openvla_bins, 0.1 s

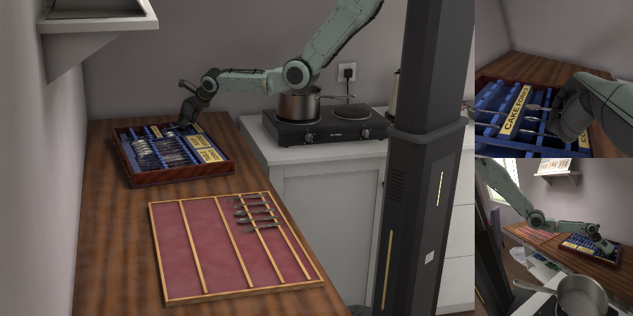R -218 -115 2227, -42 88 21, -15 -30 94, 0, tips 22 44 129, 25 67 131, 8 54 77, -13 51 69. Base. Camera 813, 0 -92 -39

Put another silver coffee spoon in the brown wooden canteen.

128 130 129 128 128 128 0 128 127 128 128 130 129 128 128 128 128 128 128 128 128 128
